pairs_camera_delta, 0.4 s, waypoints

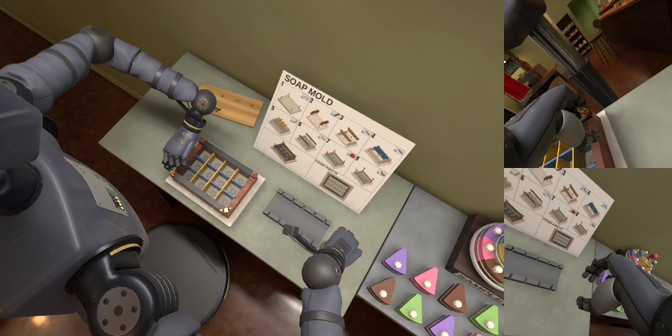R 199 201 842, -1 38 92, 75 -61 26, 36, tips 15 21 125, 24 72 126, 6 72 126, -10 40 66, -21 39 59. L -241 -21 1049, -17 57 80, 56 -62 55, 25, tips 15 -21 124, 14 -79 126, 6 -43 74, -10 -40 66, -22 -39 60. Base. Camera 1054, 1 -38 -93

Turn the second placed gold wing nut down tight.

R: position x=+1 y=+0 z=+1 rotation rx=+0.0 ry=-0.1 rz=+0.0 thumb thumb_x=+0 thumb_y=+0 thumb_z=+0 index index_x=+0 index_y=+0 index_z=+0 middle middle_x=+0 middle_y=+0 middle_z=+0 ring ring_x=+0 ring_y=-1 ring_z=-1 little little_x=+0 little_y=+0 little_z=-1 | L: position x=+25 y=+16 z=-6 rotation rx=+0.1 ry=-0.1 rz=-0.5 grip=-5 thumb thumb_x=+0 thumb_y=+0 thumb_z=+0 index index_x=+2 index_y=+10 index_z=-1 middle middle_x=+0 middle_y=+0 middle_z=+0 ring ring_x=+0 ring_y=+0 ring_z=-1 little little_x=+0 little_y=+0 little_z=+0 | base forward=+0 left=+0 turn_left=+0.0
